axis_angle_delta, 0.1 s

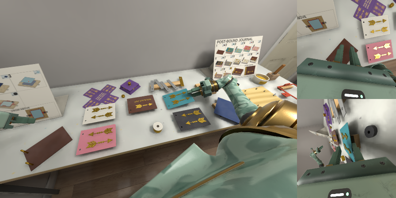R 379 -537 60, 51 73 -46, -17 -44 -88, 35. L 583 222 170, 34 -33 -88, -70 -71 0, 19. Base. Head -34 47. Camera 127 -45 537, 56 -38 -73, -57 -83 0

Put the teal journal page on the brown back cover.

right position: 0.0 0.0 0.1; gripper: 1.0
base: 0.0 0.0 0.0
